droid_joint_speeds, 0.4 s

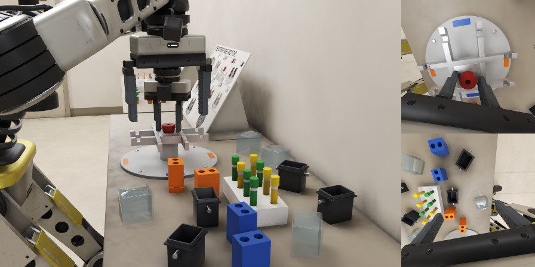R joints 76 81 -51 129 -75 111 -51, 300 -320 220, 0 0 -100, -98 -20 0, 110. L joints 100 23 -104 116 -86 77 -19, 339 38 95, 0 0 -100, 93 -36 0, 42. Torso joints 329. Base. Camera 225 -960 367, 19 94 -28, 98 -20 0

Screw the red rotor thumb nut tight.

[-0.01, 0.01, 0.00, 0.00, -0.01, -0.01, 0.00, 0.00, 0.02, 0.00, -0.03, 0.00, 0.01, -0.03, 1.92, 0.62, 0.003, 0.000, 0.000, 0.000]
